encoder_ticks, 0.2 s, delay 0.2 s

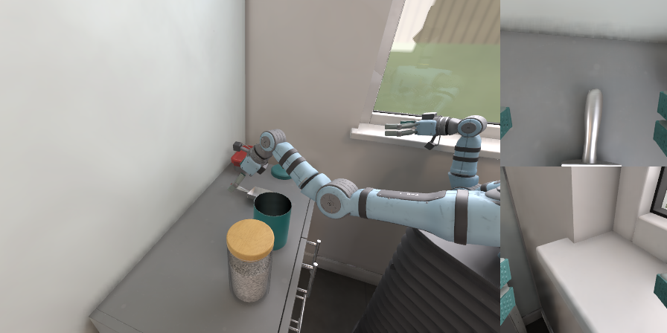R joints 34 2 132 14 -93 -2, 527 -171 227, 93 20 -30, 21 -98 0, 120. L joints 62 24 52 3 -80 -150, 623 468 87, 51 30 -81, 69 -71 17, 120. Torso joints 229. Camera -19 711 542, 78 -36 -51, -41 -91 1
2434,2073,3548,2202,989,2030,120,2749,2319,2644,2086,1134,340,120,229

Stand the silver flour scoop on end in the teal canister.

2434,2073,3548,2202,989,2031,120,2738,2355,2626,2206,1209,269,120,229
